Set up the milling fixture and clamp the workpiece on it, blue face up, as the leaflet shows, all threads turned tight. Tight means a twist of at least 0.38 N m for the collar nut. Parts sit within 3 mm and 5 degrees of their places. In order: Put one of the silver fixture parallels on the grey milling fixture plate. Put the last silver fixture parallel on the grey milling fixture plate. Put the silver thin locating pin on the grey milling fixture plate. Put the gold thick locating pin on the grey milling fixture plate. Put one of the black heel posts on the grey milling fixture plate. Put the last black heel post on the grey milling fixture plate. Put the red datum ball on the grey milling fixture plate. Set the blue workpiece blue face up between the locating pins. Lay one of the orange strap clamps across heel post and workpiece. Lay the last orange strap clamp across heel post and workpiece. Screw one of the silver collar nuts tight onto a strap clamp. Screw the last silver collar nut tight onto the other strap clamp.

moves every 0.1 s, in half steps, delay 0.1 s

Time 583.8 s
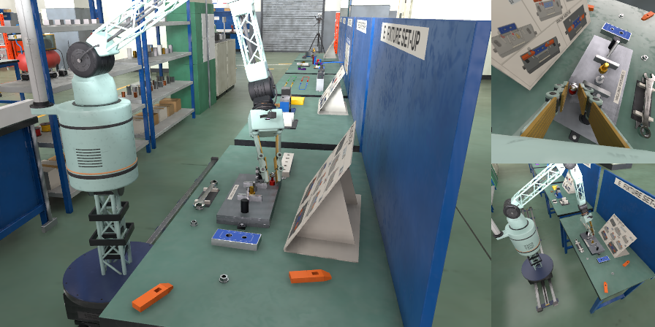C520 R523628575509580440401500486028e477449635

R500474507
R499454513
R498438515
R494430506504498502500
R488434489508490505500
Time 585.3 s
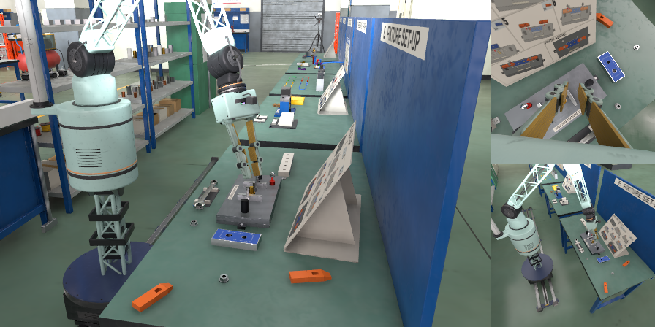C520 R502607534526592471423502436028e437425594

R481498453501484494500
R485496455500484496500
R482496450498484494500
R477498439496480491500
R471500428494474487500
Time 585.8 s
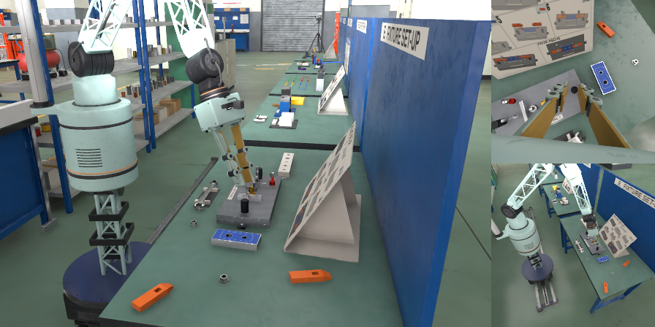C520 R497607523533591477434505425028e430427584

R467502415493470485500
R463506409492470484500
R468518416489470483500
R471528421485470484500
R478536436486474485500
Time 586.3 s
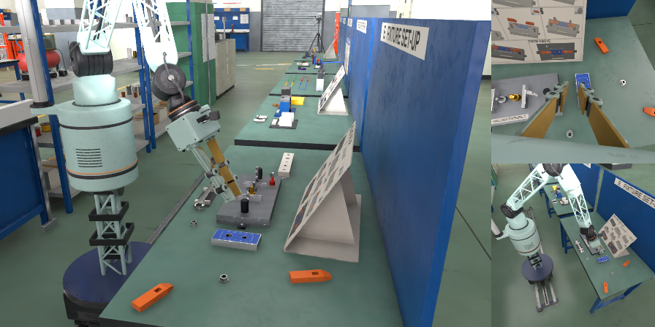C520 R488611499552584482461504408028e414436561

R488540455488478489500
R494540473492486491500
R502538485496492493500
R503534493496496498500
R503530498
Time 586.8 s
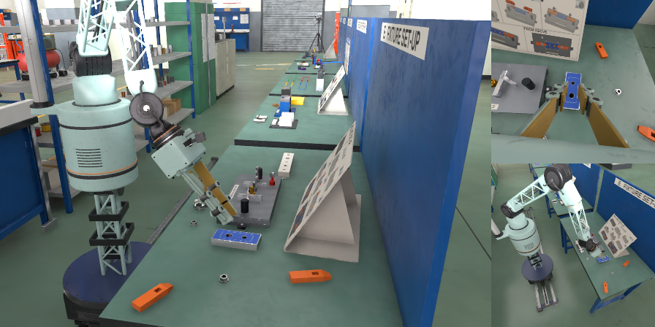C520 R486622491559579484474500403028e411449549

R503518501
R500506500
hold
hold
R500500500500500500540
R500500500500500500540
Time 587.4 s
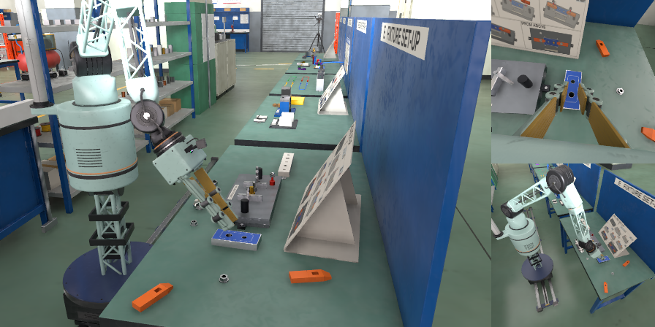C520 R487624491559579484474500404028e412450548

R500500500500500500540
R500500500500500500540
R500500500500500500540
R500500500500500500540
R500500500500500500538
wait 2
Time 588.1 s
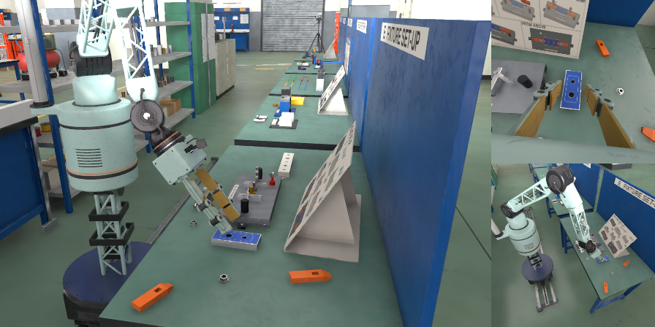C520 R487624491559579484474500404074e412450548

hold
hold
R503508501
R508518497
R512528497
R514530496
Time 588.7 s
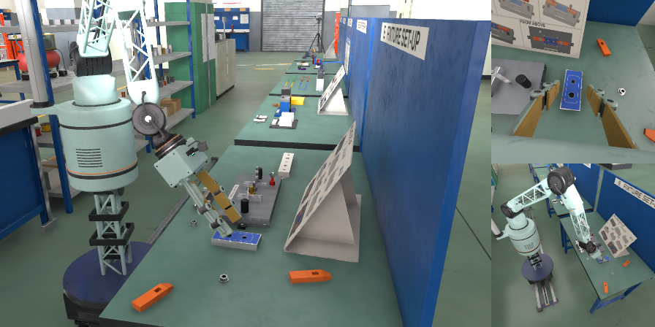C520 R488628491559579484474500403074e414454547

R514528496
R511526498
R509520499
R508512497
R504506500
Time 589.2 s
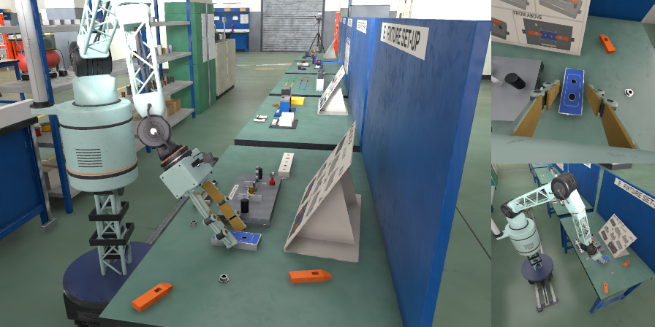C520 R491634490559579484474500403074e417459545

R502504499
hold
R500500500
R500500500500500500475
R500500500
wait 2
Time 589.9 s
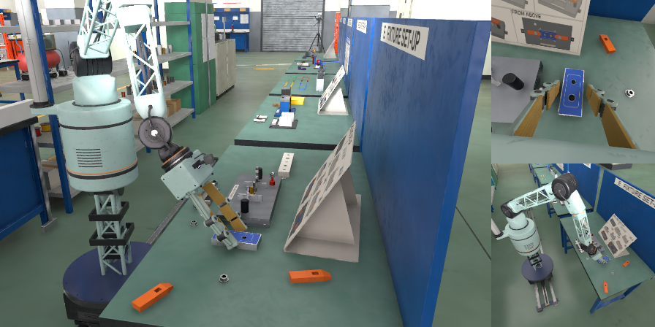C520 R491635490559579484474500404068e417460545

hold
hold
hold
R500490500500500500492
R500476500
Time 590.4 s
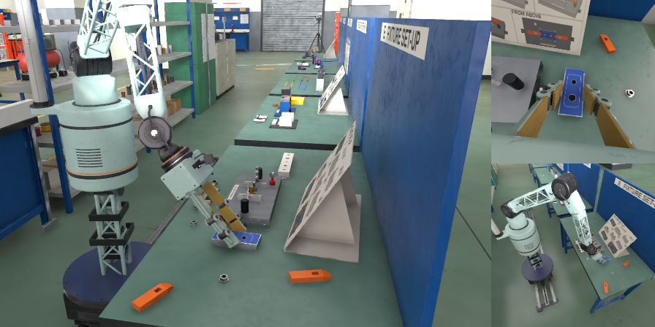C520 R491634490559579484474500404055e417459545

R499458503500494500500
R500448504500488500500
R503444508502480499500
R506444513502470499500
R504446521502464499500
